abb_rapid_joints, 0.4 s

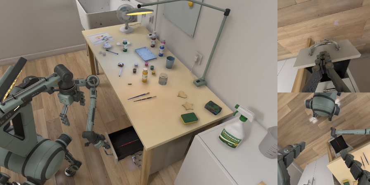R joints 139 4 -106 70 140 -98 63, 476 72 602, 0 0 -100, 0 100 0, 116. L joints 77 43 -114 108 -135 77 -54, 523 238 72, 31 31 -90, -71 71 0, 0. Torso joints 184. Camera 913 -381 1319, -21 68 -70, 94 33 5
T_ROB_R: MoveAbsJ [139.3,3.9,-105.7,70.0,139.6,-97.9,62.7], vmax, fine, tool0;
T_ROB_R: g_MoveTo 116.0;
T_ROB_L: MoveAbsJ [76.9,42.9,-113.9,108.0,-135.1,76.8,-54.3], vmax, fine, tool0;
T_ROB_L: g_MoveTo 0.0;
Set_torso [184.0];

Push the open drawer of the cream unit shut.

T_ROB_R: MoveAbsJ [139.3,3.8,-105.7,70.0,139.6,-98.0,62.6], vmax, fine, tool0;
T_ROB_L: MoveAbsJ [77.0,43.3,-115.7,100.9,-141.8,74.7,-56.3], vmax, fine, tool0;
